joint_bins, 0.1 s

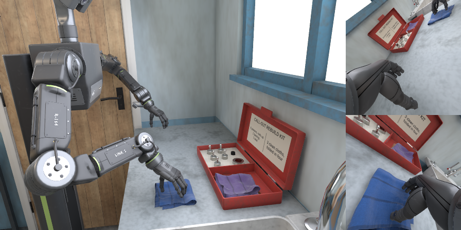R joints -1 45 -39 121 -3 -75 73, 389 -228 28, 1 0 -100, 94 -33 1, 60, tips 13 2 105, 18 76 105, 3 75 105, -10 76 103, -24 78 91. L joints 43 86 -87 127 30 -21 38, 359 278 97, 4 -3 -100, -82 57 -5, 72, tips 13 3 104, 17 -82 105, 4 -82 105, -10 -82 102, -24 -82 89. Torso joints 810. Base. Camera 348 -926 514, 8 96 -28, 99 -9 -5

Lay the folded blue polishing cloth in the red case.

132 129 127 127 134 130 121 160 128 125 128 128 126 128 127 126 128 128 130 128 128 127 128 128 128 128 128 128 128 128 229 128 128 128 128 128 128 128 128 128 128 128 128 128 128 128 128 128 128 128
